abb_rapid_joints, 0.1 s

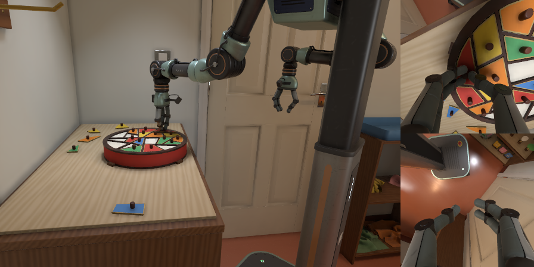R joints -45 -3 139 -2 -94 1, 181 -232 160, 0 0 -100, 100 -6 0, 25, tips 0 -22 146, 12 21 146, -12 21 146. L joints 20 -5 68 -4 -88 -64, 524 198 86, 0 0 -100, -42 91 0, 1, tips 0 10 145, 12 -8 147, -12 -10 147. Torso joints 939. Base. Camera -280 915 382, 61 -74 -29, -76 -65 3
T_ROB_R: MoveAbsJ [-45.5,-3.5,139.5,-2.4,-93.7,0.6], vmax, fine, tool0;
T_ROB_R: g_MoveTo 25.4;
T_ROB_R: Set_thumb [0.0,-21.7,145.6];
T_ROB_R: Set_index [11.5,20.8,146.5];
T_ROB_R: Set_middle [-11.5,20.8,146.5];
T_ROB_L: MoveAbsJ [20.4,-4.8,67.9,-4.4,-88.4,-63.7], vmax, fine, tool0;
T_ROB_L: g_MoveTo 1.4;
T_ROB_L: Set_thumb [0.0,9.8,145.0];
T_ROB_L: Set_index [11.5,-7.8,146.6];
T_ROB_L: Set_middle [-11.5,-9.7,146.8];
Set_torso [938.7];
Set_base [0.0,0.0,0.0];

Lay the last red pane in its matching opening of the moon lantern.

T_ROB_R: MoveAbsJ [-45.4,-3.5,139.5,-2.5,-93.8,0.5], vmax, fine, tool0;
T_ROB_R: g_MoveTo 25.2;
T_ROB_R: Set_thumb [0.0,-22.0,145.7];
T_ROB_R: Set_index [11.5,20.7,147.2];
T_ROB_R: Set_middle [-11.5,20.7,147.2];
T_ROB_L: MoveAbsJ [20.2,-4.8,68.4,-4.4,-88.8,-63.7], vmax, fine, tool0;
T_ROB_L: g_MoveTo 0.5;
T_ROB_L: Set_thumb [0.0,9.9,144.7];
T_ROB_L: Set_index [11.5,-7.0,145.8];
T_ROB_L: Set_middle [-11.5,-8.9,146.6];
Set_base [0.1,0.0,0.0];
